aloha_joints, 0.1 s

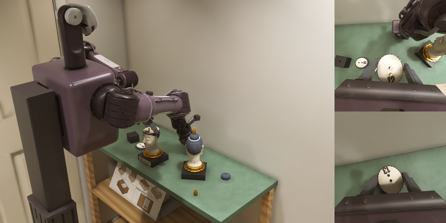R joints 74 -7 -115 43 -48 -21 -32, 650 24 15, 49 -5 -87, -9 -100 0, 67. L joints 94 41 -109 127 -66 -36 -18, 447 106 166, 49 -8 -87, -15 -99 0, 71. Torso joints 785. Base. Camera -513 -1117 948, 60 69 -41, 75 -66 -3
[1.647, 0.715, -1.900, 2.213, -1.153, -0.625, -0.313, 0.65, 1.296, -0.128, -2.004, 0.743, -0.830, -0.359, -0.562, 0.61, 0.785, 0.000, 0.000, 0.000]

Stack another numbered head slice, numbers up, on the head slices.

[1.648, 0.716, -1.900, 2.212, -1.152, -0.624, -0.313, 0.62, 1.296, -0.128, -2.006, 0.742, -0.828, -0.361, -0.563, 0.59, 0.785, 0.000, 0.000, 0.000]
